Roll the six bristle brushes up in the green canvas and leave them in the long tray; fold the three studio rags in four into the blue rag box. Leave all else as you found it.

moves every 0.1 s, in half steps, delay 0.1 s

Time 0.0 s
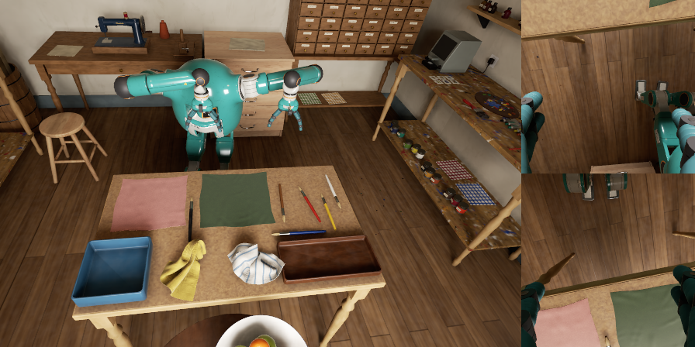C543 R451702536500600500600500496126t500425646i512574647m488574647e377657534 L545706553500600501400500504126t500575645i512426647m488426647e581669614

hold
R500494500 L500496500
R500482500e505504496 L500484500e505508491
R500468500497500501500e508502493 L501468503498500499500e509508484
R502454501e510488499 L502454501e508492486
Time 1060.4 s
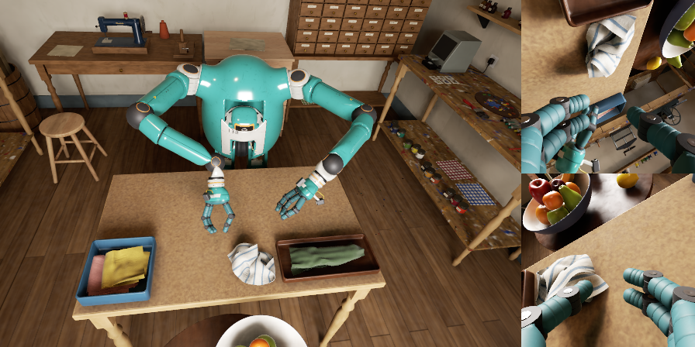C543 R478723412511567426406531515030t500476645i512523646m488523646e407652478 L532703418432562461508454412038t500528646i512473647m488473647e612657503

R507516508497482516500t500499500i500500501m500501500 L507496514509506517500
R507516508497482516500t500501500i500499500m500499500 L505494514509506517500
R506516506497482516500t500499500e512492495 L507496514509506517500t500499500i500501500
R506516504497484516500t500503500i500496499m500497500 L507496516509506519500
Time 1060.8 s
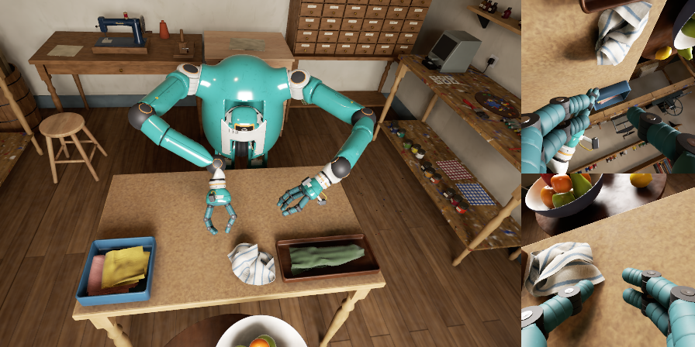C543 R479726414512567426402519501029t500477645i512522647m488522646e408652477 L533702422423556469509461408038t500528646i512473647m488473647e614662505

R506516504497484514500t500501500i500499499m500499500 L507496516509506519500
R506514502497486514500t500503499i500497499m500498499 L505494514509506517500
R506516502499486514500t500500501i500501500m500501500 L505498514509506517500
R506516500499488512500 L507500516509504517500
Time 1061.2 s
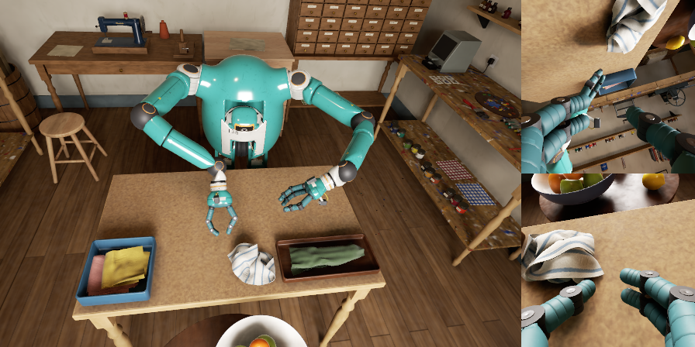C543 R481730415513567427401508489024t500479645i512520646m488520646e411652476 L534701425415547476510469405036t500527646i512474647m488473647e615667507

R504516500497488510500t500499501m500501501 L507498516509504519500m500501500
R504518498497488510500i500500501 L507496518509504519500
R506520496497488512500m500499500 L507498518511504521500
R506518496497490512500 L507498518511504521500
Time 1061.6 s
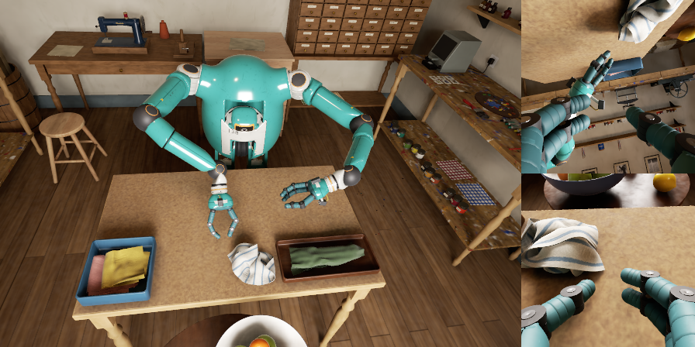C543 R482734414515567427402498479026t500478646i512521647m488521647e414653475 L536700430408535482511479403036t500527646i512474647m488474647e616673510

R504520496497490510500t500501500i500499500 L505500520511504521500
R506518496497490510500m500499500 L505498520511502521500
R506518496497490510500i500499499 L505498520511502521500i500501500
R504518494499492510500 L507500518511502519500
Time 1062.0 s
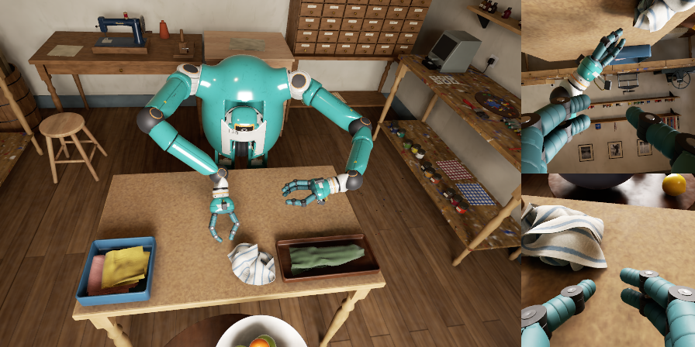C543 R483738414515567427404491473025t500479646i512520647m488520647e416654475 L536699434404524486511488401036t500527646i512474647m488474647e616677512

R504518494500492508500 L505500516509502519500
R506514496498492506500 L505500516509500517500
R504514496498494506500t500501500 L503500514507500514500
R502512498500494506500m500499500 L503498512505500512500
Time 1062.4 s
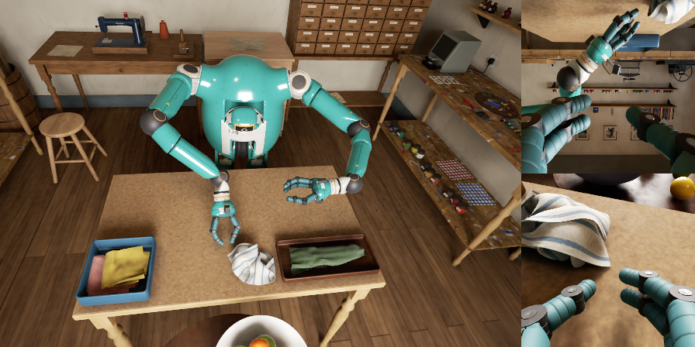C543 R484741413515567427407485467024t500479646i512519646m488520647e418656474 L538699437401512488512497401036t500527646i512475647m488474647e617682515

R502508498500496504500 L502500508505500508500
R500504498
L500500502
hold
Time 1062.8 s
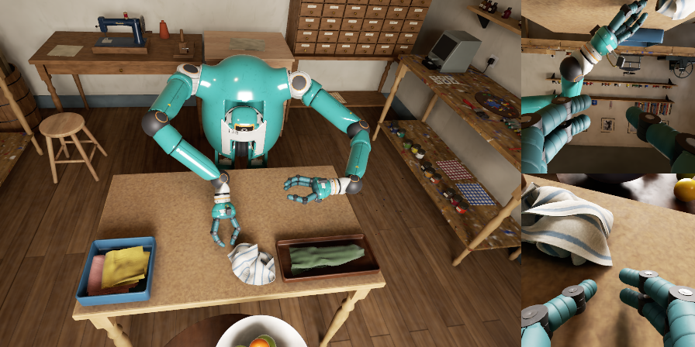C543 R485743412515567427408483465023t500480646i512519646m488519647e420657474 L538698439401507488512500401036t500527646i512475647m488474647e617684517

hold
R502500498500498502500
R504502494500494506500
R506504492498494508500
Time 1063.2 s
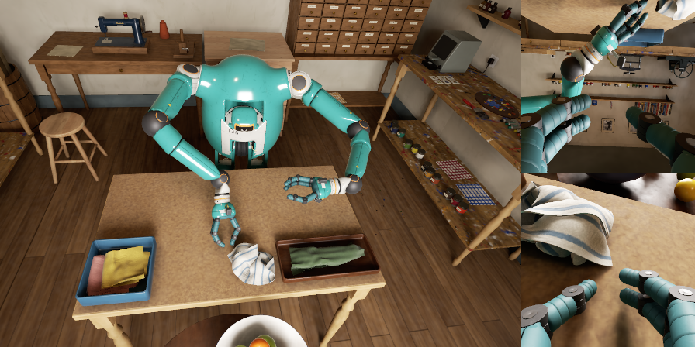C543 R485743412515567427409481463022t500480646i512519646m488519647e420657474 L538698439401508488512500401036t500527646i512475647m488474647e618684517

R506504492498494506500e518494497
R508504493498492506500e518494497
R509502491500492508500e514496499
R505504490500496506500e512500499
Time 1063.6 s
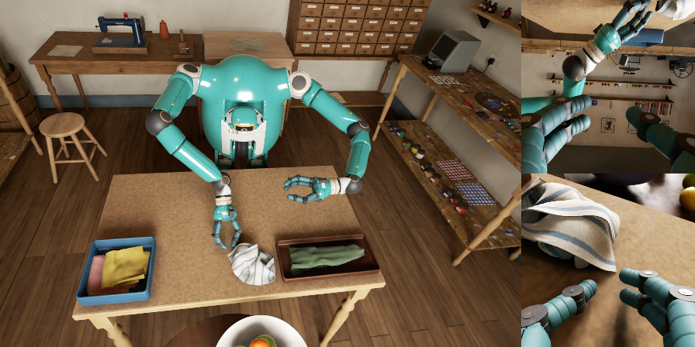C543 R487744410516567427412476460022t500480646i512519646m488519647e423656473 L538698439401508488512500401036t500527646i512475647m488474647e618684517

R505502490500498504500
R505502490500498502500
R503502488
R503502488
